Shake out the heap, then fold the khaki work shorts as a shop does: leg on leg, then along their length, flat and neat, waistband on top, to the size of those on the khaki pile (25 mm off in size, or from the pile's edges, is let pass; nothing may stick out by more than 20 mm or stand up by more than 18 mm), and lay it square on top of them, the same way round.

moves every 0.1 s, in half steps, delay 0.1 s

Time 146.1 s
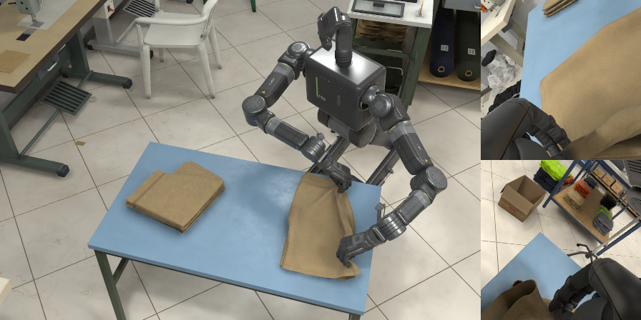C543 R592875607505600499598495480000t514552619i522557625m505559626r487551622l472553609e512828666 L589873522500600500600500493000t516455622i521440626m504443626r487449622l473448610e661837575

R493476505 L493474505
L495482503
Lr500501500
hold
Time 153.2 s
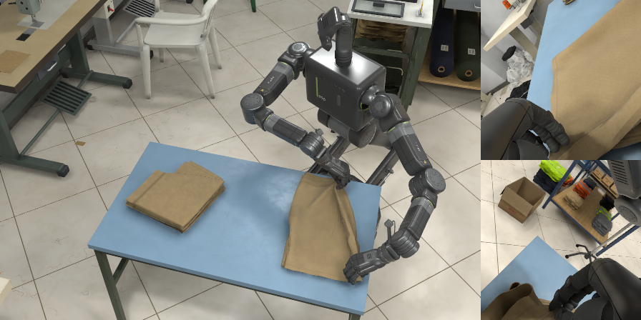C543 R590871608505600499598495480000t514552619i522557625m505559626r487551622l472553609e511826667 L595883512491600500600509503024t515472624i521433625m504433625r487435622l472433610e661841576

Lt501484495i500509498m500504499
Lt503477490i499513495m501507497r500501500l500502500
Lt503477489i499514495m501508497r500502500
Lt503477488i499515494m501508497l500502500
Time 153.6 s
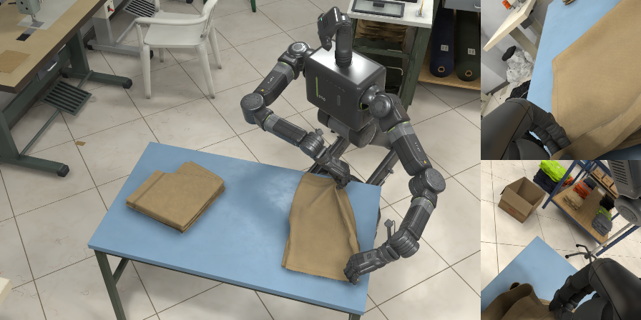C543 R590871608505600499598495480000t514552619i522557625m505559626r487551622l472553609e511826667 L595883512491600500600509503004t516458620i521440624m504438624r487439622l472437609e661841576

Lt504474486i499518493m500508498r500502500l501502500
Lt504471483i499521492m500509497r500502500l501502500
Lt504471483m500510497r500502500l500502500
Lt505470482i501523491m500511496r500503500l500503500
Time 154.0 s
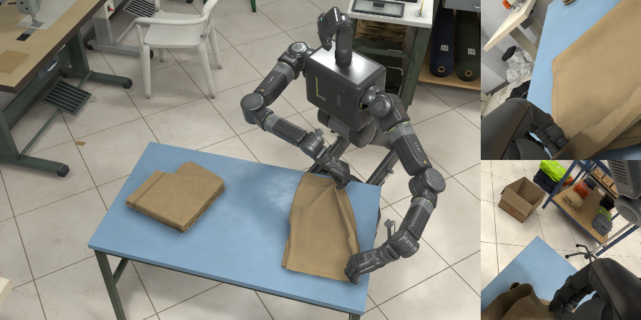C543 R590871608505600499598495480000t514552619i522557625m505559626r487551622l472553609e511826667 L595883512491600500600509503001t516456621i519439625m504441624r487442622l473440609e661841576

Lt505469481i501524490
Li498525489m501511495r500503500l500503500
Lt504468480i491520491m501513495r500503500l500503500
hold
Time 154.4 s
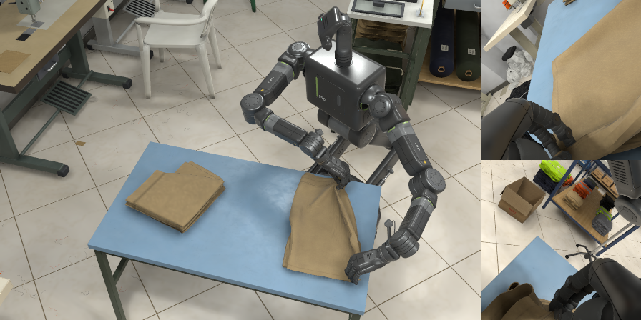C543 R590871608505600499598495480000t514552619i522557625m505559626r487551622l472553609e511826667 L595883512491600500600509503000t516455621i527444624m504441624r487445622l472443610e661841576

L502496502t506468480i495522490
L497488504t507468480i498524489r500501499
L493480505m501512494l500501500
L489470506t507467480m501513494r500501500
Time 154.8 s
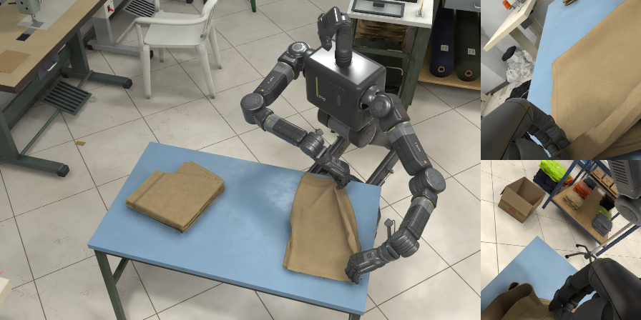C543 R590871608505600499598495480000t514552619i522557625m505559626r487551622l472553609e511826666 L595882512491600500600509503000t514455621i520441625m504442625r487447622l472445610e661841576

L489464506i499525489
L488458508r500501500
L486458508t507467479i499526488r500502500l500501500
L486460508t507466479m502514494
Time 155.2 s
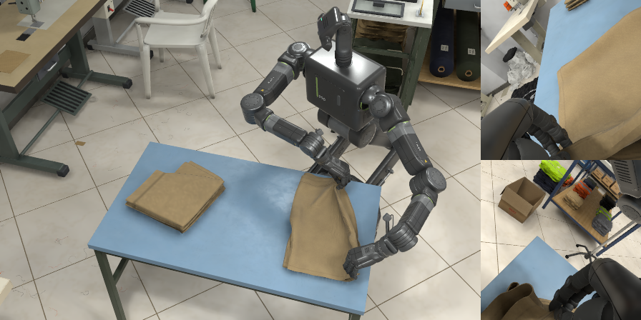C543 R590871608505600499598495480000t514552619i522557625m505559626r487551622l472553609e511826666 L592876513491600499600509503000t514455621i523442626m503442625r487448622l472446610e661839575

L486460508
L488464508t507466478
L491472506i498526488l500501500
L495482505m500515493
